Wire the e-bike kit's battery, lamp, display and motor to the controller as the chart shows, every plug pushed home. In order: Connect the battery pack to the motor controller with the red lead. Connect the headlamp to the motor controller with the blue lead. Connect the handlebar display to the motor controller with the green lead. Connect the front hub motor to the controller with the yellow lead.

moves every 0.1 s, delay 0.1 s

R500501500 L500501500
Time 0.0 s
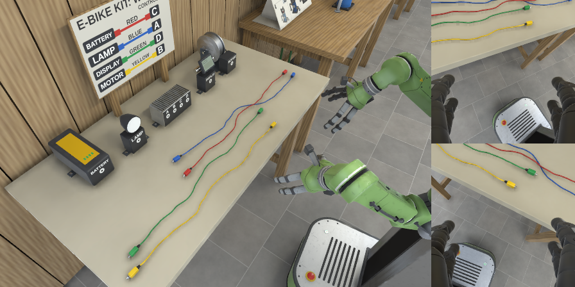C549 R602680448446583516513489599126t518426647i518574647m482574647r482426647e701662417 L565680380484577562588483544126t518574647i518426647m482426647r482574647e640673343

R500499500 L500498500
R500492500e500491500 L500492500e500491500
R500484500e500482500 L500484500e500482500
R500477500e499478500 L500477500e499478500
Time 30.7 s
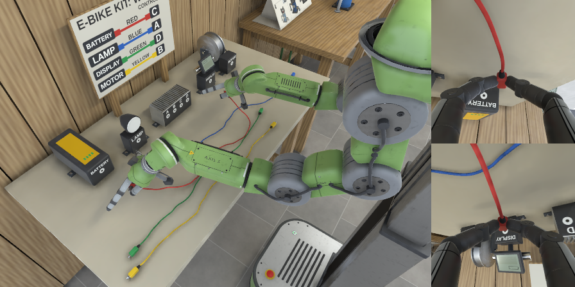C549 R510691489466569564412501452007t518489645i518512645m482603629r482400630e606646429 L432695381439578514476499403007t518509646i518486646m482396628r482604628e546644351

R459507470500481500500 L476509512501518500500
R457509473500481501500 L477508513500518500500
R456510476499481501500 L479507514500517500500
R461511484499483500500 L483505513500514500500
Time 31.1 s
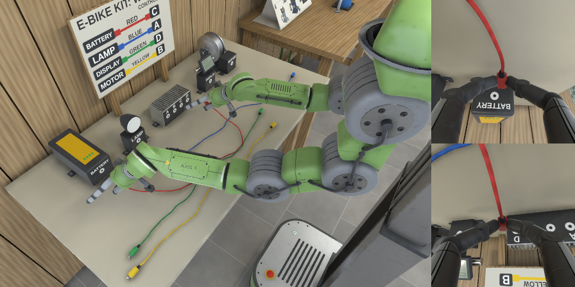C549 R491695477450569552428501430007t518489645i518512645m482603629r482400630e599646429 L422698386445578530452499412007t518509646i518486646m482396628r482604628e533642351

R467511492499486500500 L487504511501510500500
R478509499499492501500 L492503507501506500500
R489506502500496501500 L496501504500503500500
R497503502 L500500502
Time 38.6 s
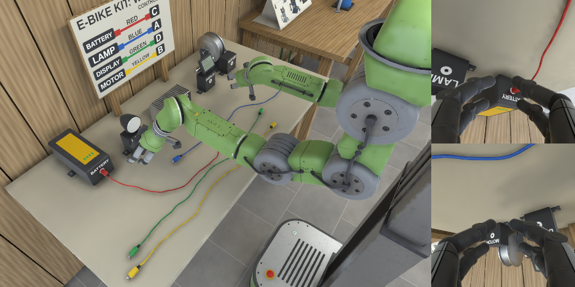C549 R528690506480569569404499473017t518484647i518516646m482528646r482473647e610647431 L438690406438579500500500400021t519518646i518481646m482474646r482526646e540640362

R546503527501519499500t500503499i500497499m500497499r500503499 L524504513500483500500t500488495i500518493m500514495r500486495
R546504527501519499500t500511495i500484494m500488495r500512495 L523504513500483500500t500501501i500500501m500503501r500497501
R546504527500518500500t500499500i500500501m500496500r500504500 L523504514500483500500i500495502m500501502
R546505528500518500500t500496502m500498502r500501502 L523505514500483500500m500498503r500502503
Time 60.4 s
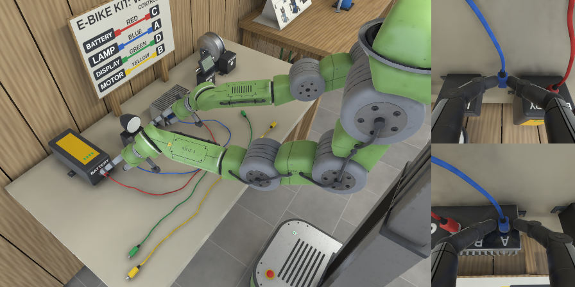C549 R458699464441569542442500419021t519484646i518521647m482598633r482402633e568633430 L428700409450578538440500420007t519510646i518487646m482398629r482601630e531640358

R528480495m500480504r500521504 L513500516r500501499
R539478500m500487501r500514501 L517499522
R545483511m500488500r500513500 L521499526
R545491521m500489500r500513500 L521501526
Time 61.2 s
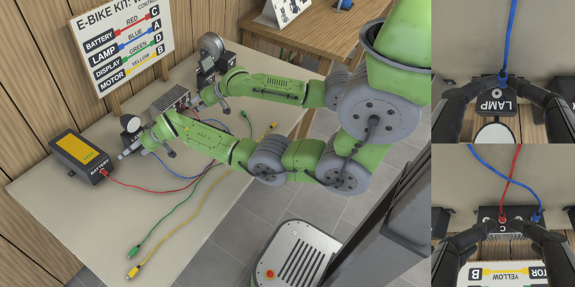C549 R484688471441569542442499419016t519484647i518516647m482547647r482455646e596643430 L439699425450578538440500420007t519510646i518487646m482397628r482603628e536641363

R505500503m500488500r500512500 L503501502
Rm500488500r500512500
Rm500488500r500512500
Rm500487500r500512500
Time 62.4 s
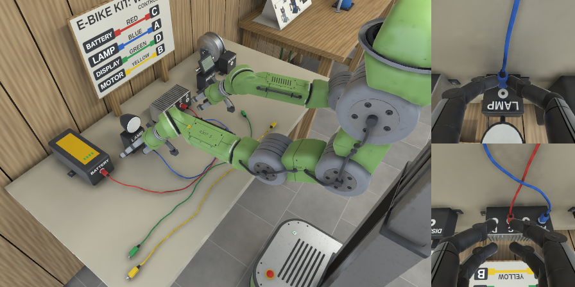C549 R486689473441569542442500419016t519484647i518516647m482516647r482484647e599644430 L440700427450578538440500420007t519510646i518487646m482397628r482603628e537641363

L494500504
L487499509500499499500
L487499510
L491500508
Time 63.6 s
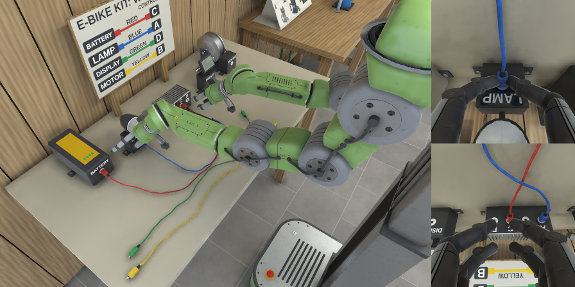C549 R487688473441569542442500419016t519484647i518516647m482516647r482484647e599644430 L432700432451579536440500420007t519510646i518487645m482397628r482603628e527636370

L498499502
L500499500
L501500499
L502500498
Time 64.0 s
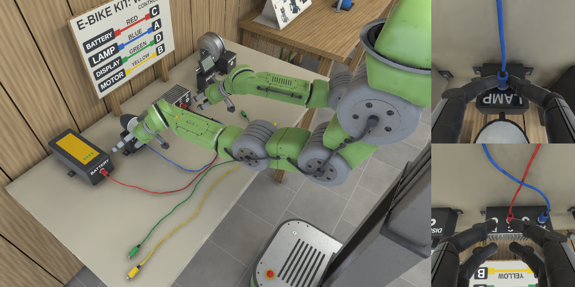C549 R487688473441569542442500419016t519484647i518516647m482516647r482484647e599644430 L432700432451579536440500420007t519510646i518488645m482397628r482603628e527636369

hold
hold
hold
hold
Lt500503498i500508495
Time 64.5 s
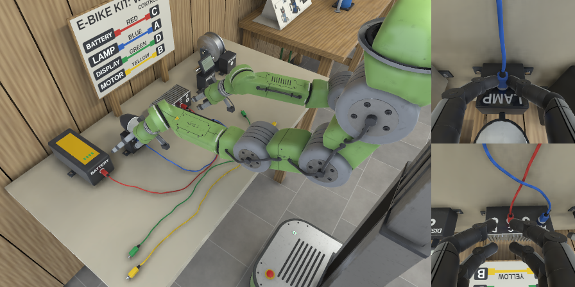C549 R486689473441569542442500419016t519484647i518516647m482516647r482484647e599644430 L432700432450579537440500420007t519510646i518488646m482397628r482603628e528637369

Lt500516499i500491499
Lt500514497i500492498
Lt500515499i500490499
Lt500501501i500495501
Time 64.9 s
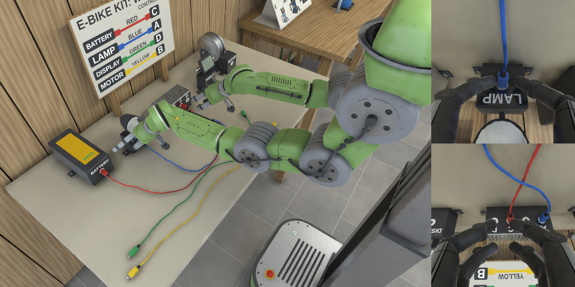C549 R486689473441569542442500419016t519484647i518516647m482516647r482484647e599644430 L433699432450579537440500420027t519524644i518482644m482397628r482603628e528637369

Lt500495502i500499502
Lt500492502i500502502
Lt500494501i500502502
hold
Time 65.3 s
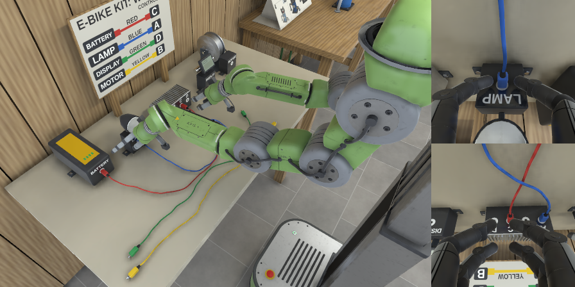C549 R486689473441569542442500419016t519484647i518516647m482516647r482484647e599644430 L433700432450579537440500420026t519521646i518479646m482397628r482603628e528637369

Lt500498500
Li500501500
hold
R501501499500501500500t500498500i500502500m500502500r500497500 L502499499i500502500m500529518r500471518
R502501498 L505494495m500538519r500462519
R503502496500502499500t500498500r500498500 L507489488500499500500m500536514r500464514
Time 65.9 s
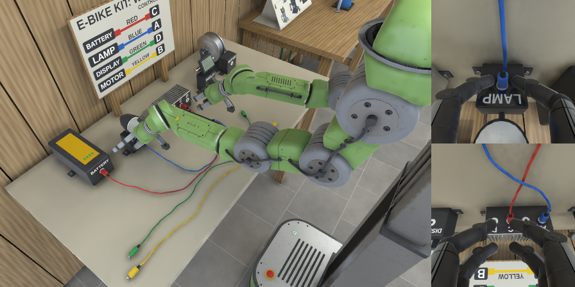C549 R486689473441569542441500419017t519484647i518516647m482516647r482484647e599644430 L433699432450579537440500420022t519518646i518481647m482402633r482598632e528637369

R505502494500503499500 L507484475501494501500m500520504r500479505
R506503493499505499500 L505483462501489501500m500513501r500486501
R507504491499506499500 L502487455501485501500m500511500r500488500
R507505489499506499500 L499491454501482501500m500511500r500489500
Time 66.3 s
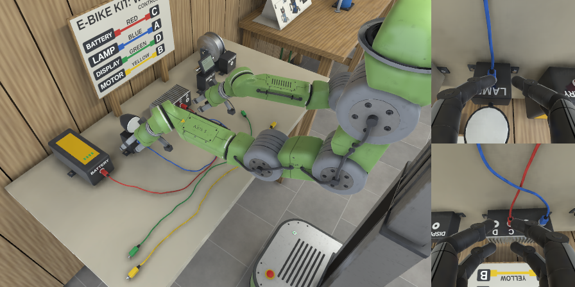C549 R488690471444570545438500422020t519482647i518518647m482518647r482482647e599644429 L435693422447578533447500415021t519518646i518482647m482439647r482560647e535639363

R508506488499507499500 L496495454500481502500m500511500r500489500
R508505489499507499500 L495496455500481502500m500511500r500488500
R508505489499507499500 L494498454500480502500m500511500r500488500
R508505488498507498500 L494499454500480502500m500511500r500488500
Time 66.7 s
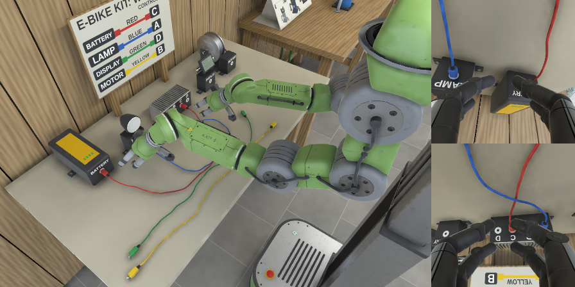C549 R491692466450571549430500428020t519482647i518518647m482518647r482482647e599644427 L434690403439577519471500404021t519518646i518482647m482453647r482546647e541641357

R509506487498508498500 L494500454500481502500m500512500r500488500
R509505488499508499500 L493501455500481502500m500512500r500488500
R508506488499507499500 L493502456500481502500m500512500r500488500
R508506489498507499500 L493502455499480502500m500513500r500488500
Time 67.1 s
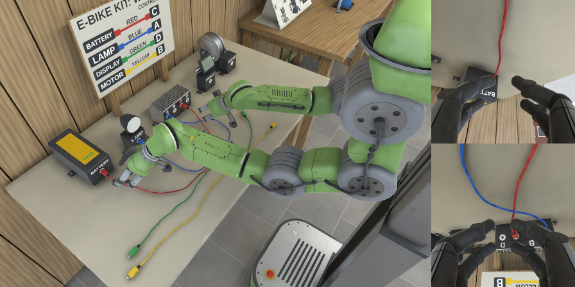C549 R495694461457573552423500436020t519482647i518518647m482518647r482482647e599644425 L431690383434575502498501400021t519518646i518482647m482467647r482532647e544642353

R508505488498507499500 L492502455499480501500i500501499m500502499r500499499
R509505488498508498500 L492503456499481501500t500493498i500511496m500509497r500491497
R509506488498508498500 L492504455499481502500t500500501i500499500m500503500r500497500
R508506489498507499500 L492505456499481502500i500497501m500504501r500497501
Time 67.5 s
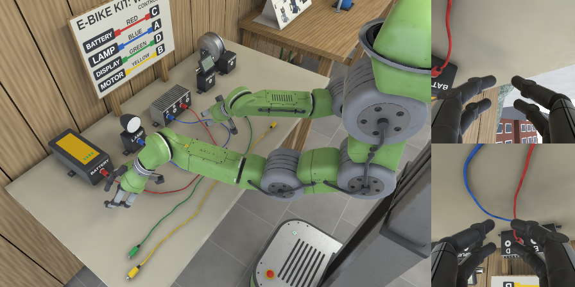C549 R498696457464576555416500445020t519482647i518518647m482518647r482482647e598643423 L427690363435574483526500403016t519517646i518485645m482477646r482523646e542642352

R508506489498506499500 L492505456499481502500m500502501r500499501
R508504490499506499500 L492506456499481502500
R507504492499506499500 L492507457499481501500
R506504492499505499500 L492507457498481501500
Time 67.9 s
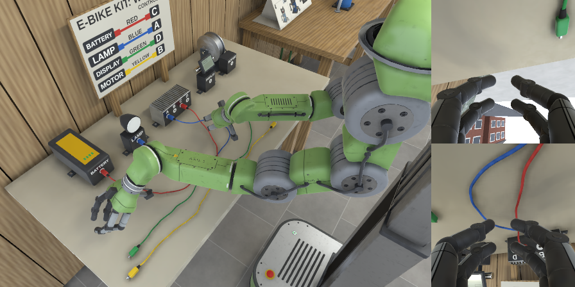C549 R502698452471577556411500453020t519482647i518518647m482518647r482482647e597643422 L423693344440572464552500414020t519518647i518482646m482481647r482519646e536641350

R505504494499504500500 L492508457498481502500
R504503495499503500500 L493509458499481502500
R504502496499502500500 L494509462499484501500
R503502497499502500500 L495509468499487500500
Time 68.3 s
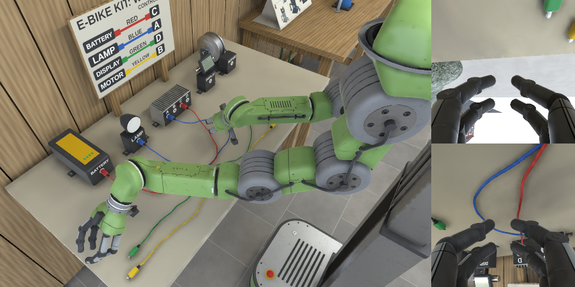C549 R504699449475578557409500459020t519482647i518518647m482518647r482482647e596643421 L420696325451570448573500432020t519518647i518482646m482481647r482519646e526639349

R503502498 L497508478499492500500
R502501498 L499505487
hold
L502500499
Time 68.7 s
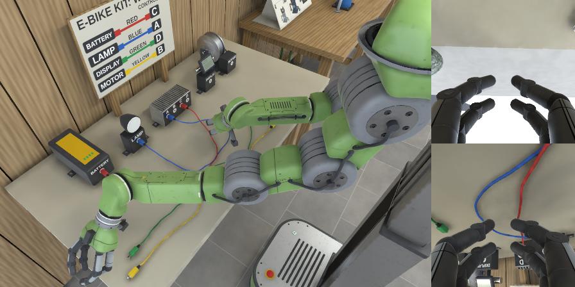C549 R504700448476579557408500461020t519482647i518518647m482518647r482482647e596643421 L418699314458569441581500442020t519518647i518482646m482481647r482519646e519637347

hold
hold
R501501500
hold
B499496500
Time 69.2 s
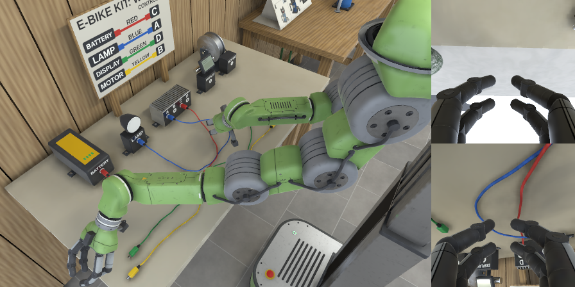C549 R504700448476579557408500461020t519482647i518518647m482518647r482482647e596643421 L418699314458569441581500442020t519518647i518482646m482481647r482519646e519637347

B497485500
B494470500
R505500503500500500500 B491457500
B489448500
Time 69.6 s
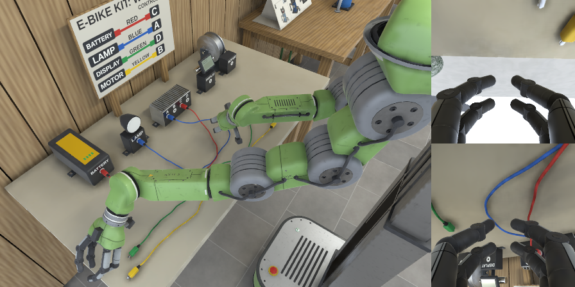C549 R510700453476579557408501461020t519482647i518518647m482518647r482482647e601643425 L424700319458570441581499442020t519518647i518482646m482481647r482519646e524637351

B489445499
B489447499
B491455500
B494468501
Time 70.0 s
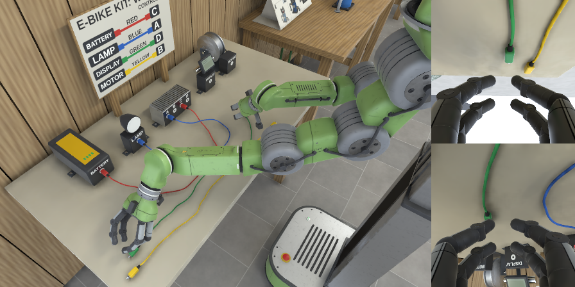C549 R529700470476579557408500461020t519482647i518518647m482518647r482482647e618643440 L442699336458569441581500442020t519518647i518482646m482481647r482519646e541637366

B497485500
R498501497
hold
hold
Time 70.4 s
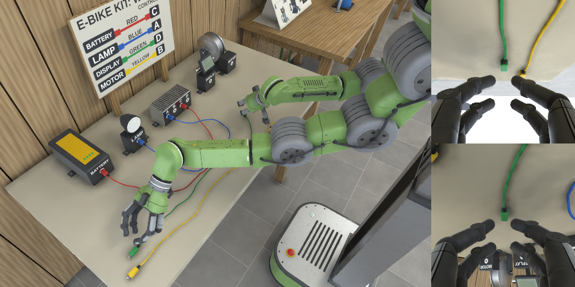C549 R533700474476579557408500461020t519482647i518518647m482518647r482482647e624643446 L447699340458569441581500442020t519518647i518482646m482481647r482519646e547637372

L501500500
hold
hold
hold
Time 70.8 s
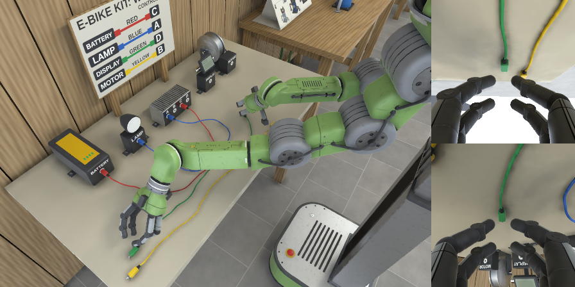C549 R533700474476579557408500461020t519482647i518518647m482518647r482482647e624643446 L446699340458569441581500442020t519518647i518482646m482481647r482519646e547637372

hold
hold
hold
R499504509 L498504495
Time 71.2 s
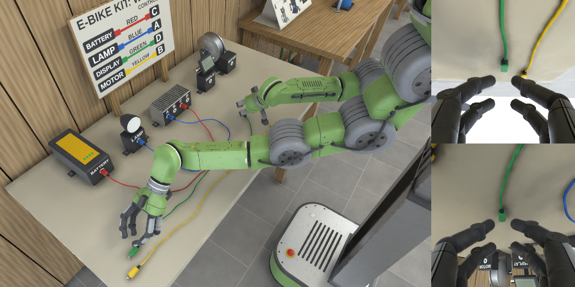C549 R532700474476579557408500461020t519482647i518518647m482518647r482482647e624643446 L446700339458569441581500442020t519518647i518482646m482481647r482519646e547637372

R496509517 L495510489500499500500
R494515518 L494515488
R494518514 L496518491501499500500
R498518508 L498516495
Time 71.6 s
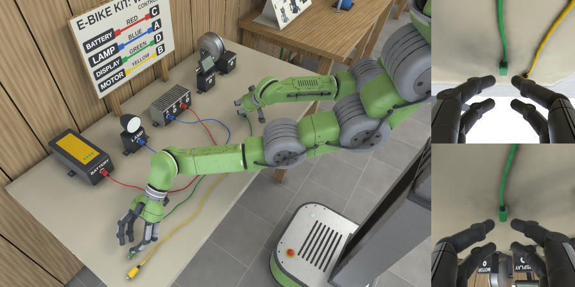C549 R530704480476579557408501461020t519482647i518518647m482518647r482482647e622643447 L444704336459569441582499442020t519518647i518482646m482481647r482519646e543636371

R501513503 L500512499
R502507500
hold
L501500500
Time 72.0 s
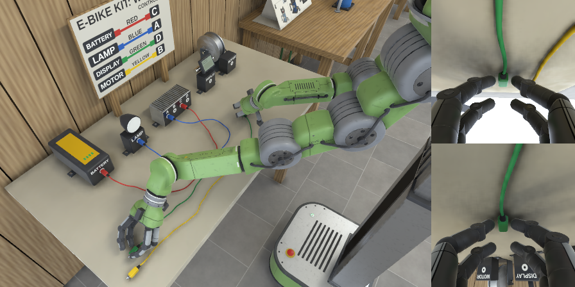C549 R530709481476579557408501461020t519482647i518518647m482518647r482482647e620644448 L443708335459570441582500443020t519518647i518482646m482481647r482519646e540636370

hold
Rt500503500i500497500m500496500r500503500 Lt500496499i500502500m500503500r500498500
Rt500506500i500495500m500494500r500505500 Lt500494499i500504500m500505500r500496500
Ri500495500m500494500r500505500 Lt500494500i500505500m500505500r500496500
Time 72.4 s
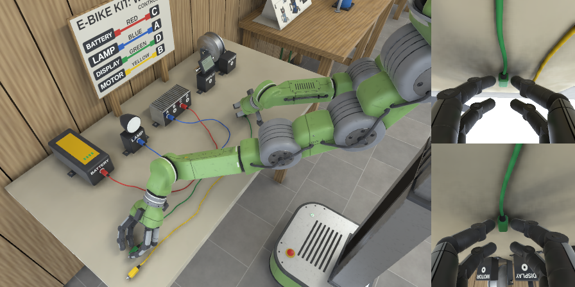C549 R530709481476579557408500461018t519483647i518517647m482516647r482483647e620644448 L443709335459570441582500443018t519516647i518483646m482482647r482518646e540636370

Rt500506500i500494500m500494500r500505500 Lt500496500i500505500m500505500r500496500
Rt500501500i500499500m500494500r500505500 Lt500501500i500500501m500505500r500496500
Rm500494499r500505500 Li500499500m500505500r500496500
Rm500494499r500505500 Li500500499m500505500r500495500
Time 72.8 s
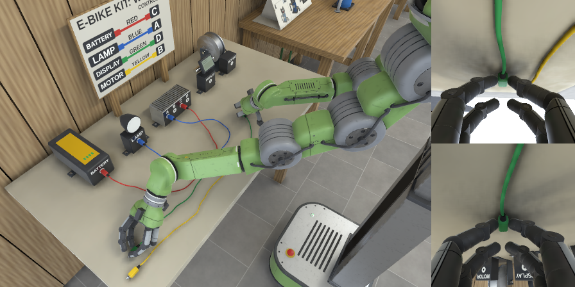C549 R530709481476579557408500461012t519487648i518515648m482509647r482489647e620644448 L443708335459570441582500443013t519514647i518485647m482489647r482513646e540636370

Rr500505500 Lm500505500r500495500
Rt500508497i500489496m500492496r500508496 Lm500505500r500495500
Rt500521490i500471485m500474484r500526484 Lr500495500
Rt500531481i500457471m500461469r500539470 Lt500494498i500508497m500508496r500492497
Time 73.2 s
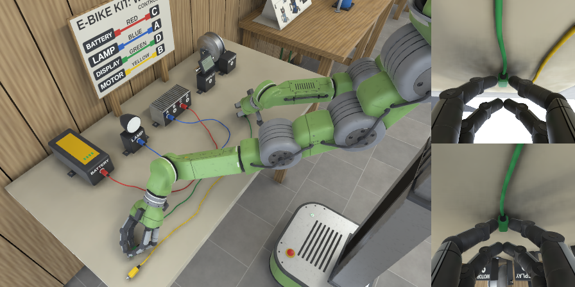C549 R530709481476579557408500461010t519488647i518513647m482505646r482493646e620644448 L443709335459570441582500443014t519514647i518485646m482494647r482508647e540636370

Rt500534477i500454465m500458464r500542465 Lt500481491i500527487m500526484r500474485
Rt500533478 Lt500497499i500505499m500507497r500493497
Rm500459466 Lt500485493i500522490m500524487r500476487
Rt500532479r500541466 Lt500473484i500537476m500538471r500462472
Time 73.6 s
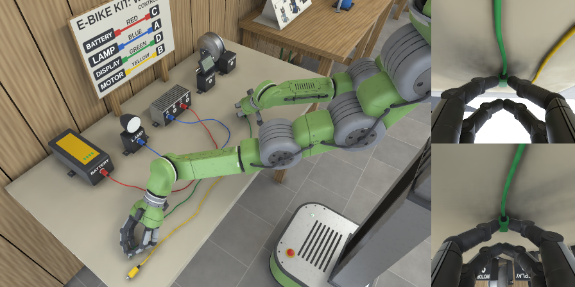C549 R530709481476579557408500461007t519490646i518513646m482503645r482494645e620644448 L443709335459570441582500443009t519512646i518487646m482495646r482506646e540636370

Lt499468479i500543468m500544463r500456463
hold
R501499500 L501498500t500469480
R501496500 L501496500
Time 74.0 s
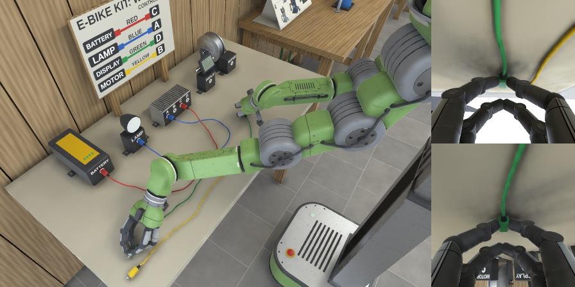C549 R530709481476579557408500461007t519490646i518513646m482503645r482494645e620644448 L443708335459570441582500443007t518511645i518488645m482496646r482505646e540636370

R501492500 L501492500t500470481
R501490500 L502489500
R501488500 L502487500
R502487500 L501487500
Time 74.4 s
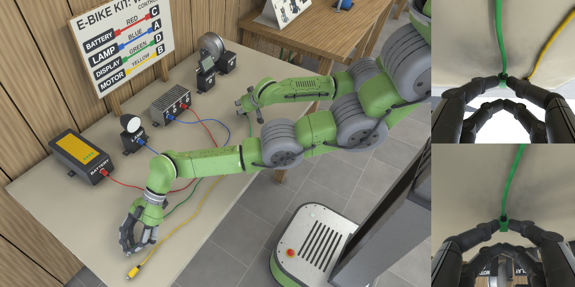C549 R530705481476579557408500461007t519490646i518513646m482503645r482494645e621643448 L443705335459570441582500443007t518511645i518488645m482496646r482505646e542636370

R502489500 L502489500
R501493500 L501492500
L501496500
R501500500
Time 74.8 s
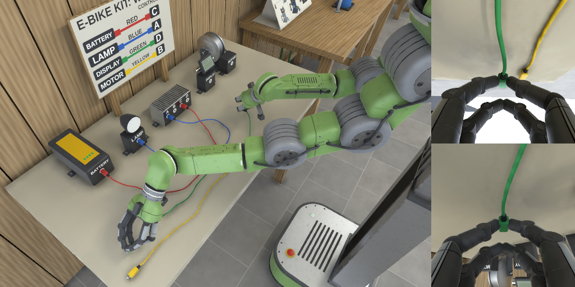C549 R530701481476579557408500461007t519490646i518513646m482503645r482494645e621642448 L444701335459570441582500443007t518511645i518488645m482496646r482505646e543635370

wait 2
Lm500509493r500491493
Lm500490501r500511501
Lm500480506r500520506
Lm500480506r500520505
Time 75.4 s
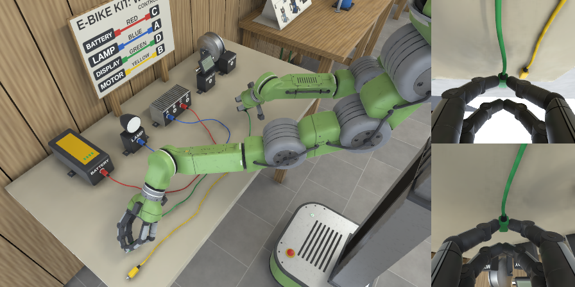C549 R530701481476579557408500461007t519490646i518513646m482503645r482494645e621642448 L443700335459570441582500443007t518511645i518488645m482494645r482507645e543635370

Lm500480504r500520504
Lm500479502r500521502
Lm500479501r500521501
Lm500479500r500521499
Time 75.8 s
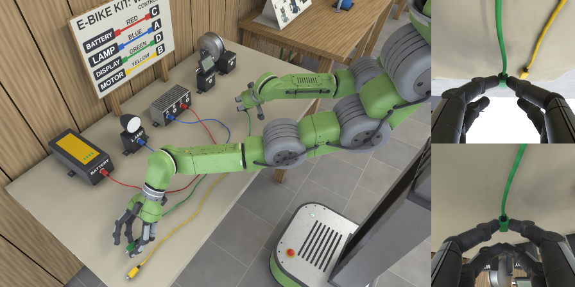C549 R530701481476579557408500461007t519490646i518513646m482503645r482494645e621642448 L443700335459570441582500443007t518511645i518488645m482469652r482533651e543635370

Lm500479498r500521497
Lm500479496r500521496
Lm500479495r500521495
Lm500479493r500520493
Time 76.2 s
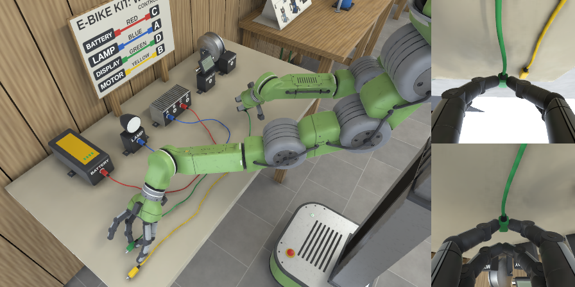C549 R530701481476579557408500461007t519490646i518513646m482503645r482494645e621642448 L443700335459570441582500443007t518511645i518488645m482443651r482559650e543635370

Rt500531480i500454465m500475484r500525485
Rm500509501r500490501
Rm500515504r500483505
Rm500520506r500480506
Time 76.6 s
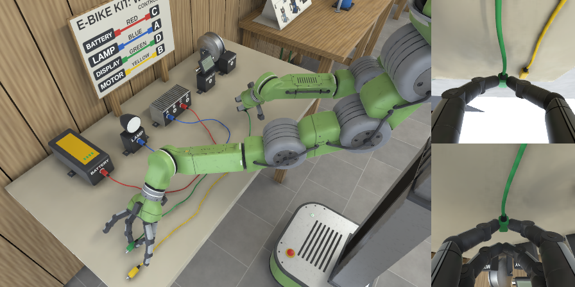C549 R530701481476579557408500461007t519490646i518513646m482504645r482493645e621642448 L443700335459570441582500443007t518511645i518488645m482423644r482578643e543635370

Rm500520505r500480504
Rm500520503r500479502
Rm500521502r500479501
Rm500521501r500479500
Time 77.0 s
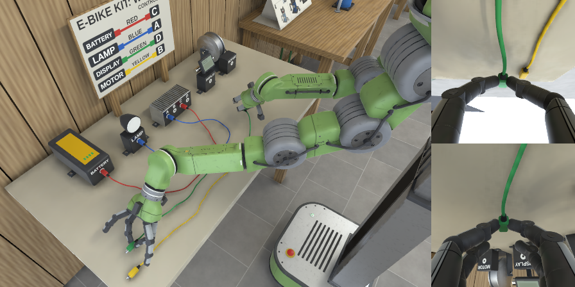C549 R530701481476579557408500461007t519490646i518513646m482528651r482469651e621642448 L443701335459570441582500443007t518511645i518488645m482422644r482579643e543635370

Rm500521499r500479498
Rm500521497r500479496
Rm500521496r500479495
Rm500521495r500479494
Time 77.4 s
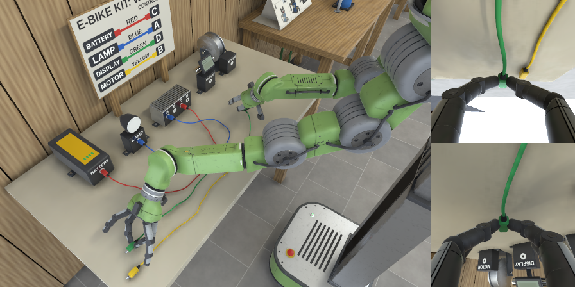C549 R530701481476579557408500461007t519490646i518513646m482554651r482442650e621642448 L443700335459570441582500443007t518511645i518488645m482422644r482579643e543635370

hold
R501500500m500520491r500480490 L502499501m500482490r500515492
R501498501m500519490r500481489 L503495506500501500500
R501496502m500519489r500482489 L506491514500503500500m500484490r500513492
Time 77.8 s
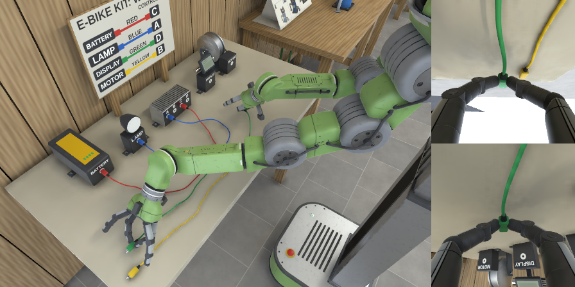C549 R530701481476579557408500461007t519490646i518513646m482577645r482420643e621642448 L443700335459570441582500443007t518511645i518488645m482418642r482582641e543635370

R501493504m500517488r500488492 L511487527499507500500m500490493r500509494
R501490507500499501500m500513491r500492495 L516484539499512500500m500492495r500507496
R501487511500497501500m500509493r500494495 L519485548499515499500m500494496r500505497
R502486514500496500500 L520489551499517499500
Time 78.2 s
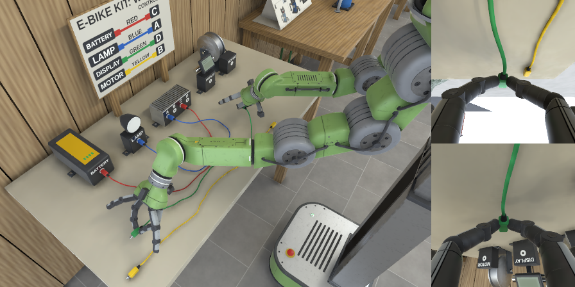C549 R529698483475579557408500460007t519490646i518513646m482599632r482401631e622642448 L447695346453569445576499435007t518511645i518488645m482400631r482598632e552638373

R501487518500495500500 L520492551499517499500
R501489521500493500500 L520494551499517500500
R501492524500492500500 L520496552499517500500
R501493525500492500500 L520497552499517499500
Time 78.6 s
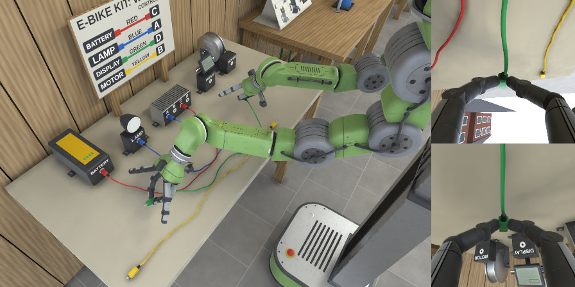C549 R529692490471579554412500453007t519490646i518512646m482601631r482398628e624642451 L455691368442569457557498418007t518511645i518488645m482397628r482600631e566642377

R501496525500492500500 L520498553499517499500
R500498526501492500500 L520499553500517499500
R500500526501492501500 L519500552500517500500
R499501526500492501500 L519500552499517500500
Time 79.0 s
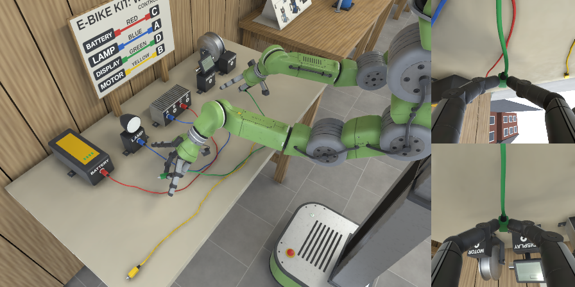C549 R529690501465579551418500443007t519490646i518512646m482601631r482397628e626642454 L463690391434569471536496407007t518511645i518488645m482397629r482600631e575643378

R499503525500492500500 L519501552499517500500
R498504525500492500500 L519502552500517500500
R497505525500492501500 L518503553500518499500
R496505524500492501500 L518503552499517499500
